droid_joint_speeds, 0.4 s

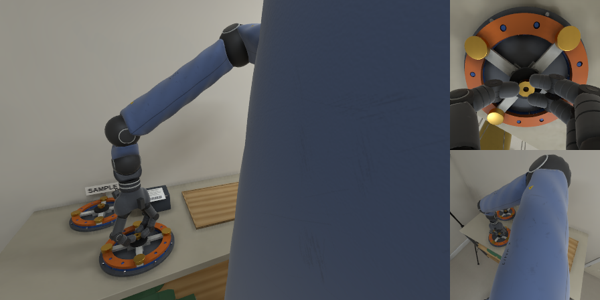R joints 102 -3 -126 93 -53 11 -113, 697 174 41, 0 0 -100, 47 -88 0, 12, tips 0 -19 158, 15 15 159, -15 15 160. Torso joints 821. Base. Camera 64 229 491, 82 -51 -26, -53 -85 -1

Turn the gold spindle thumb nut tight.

[-0.19, 0.11, 0.28, -0.05, -0.32, -0.15, 1.57, 1.00, 0.000, 0.000, 0.000, 0.000, 0.000, 0.000, 0.000, 0.000, 0.000, 0.000, 0.000, 0.000, 0.000]
